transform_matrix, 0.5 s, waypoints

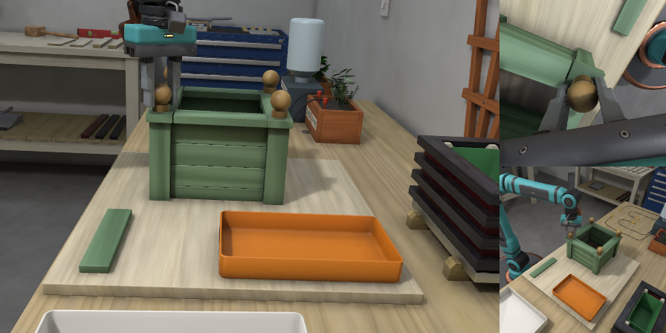R 495 104 200, 0 0 -100, -84 -54 0, 34. Camera 542 -795 396, 12 94 -33, 99 -10 6
matrix: 0.538 -0.843 0.001 0.495 -0.843 -0.538 -0.002 0.104 0.002 0.000 -1.000 0.200; gripper: 0.034

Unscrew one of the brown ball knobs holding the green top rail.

matrix: 1.000 0.011 0.001 0.494 0.011 -1.000 -0.001 0.104 0.001 0.001 -1.000 0.200; gripper: 0.000
